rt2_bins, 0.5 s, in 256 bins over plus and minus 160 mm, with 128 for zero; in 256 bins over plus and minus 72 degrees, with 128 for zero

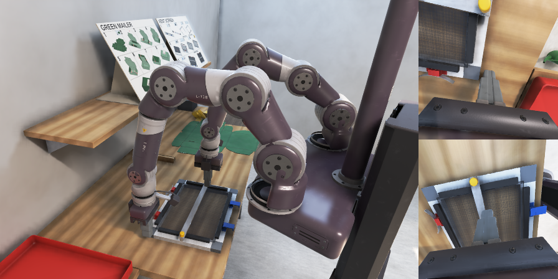R 396 17 73, 0 0 -100, -91 -41 0, 0. L 394 311 39, -1 0 -100, -42 91 0, 0. Base. Camera -144 710 681, 55 -71 -44, -77 -63 4

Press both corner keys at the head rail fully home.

0 178 119 128 128 129 61 255 128 128 128 128 128 128 255 128 128 128
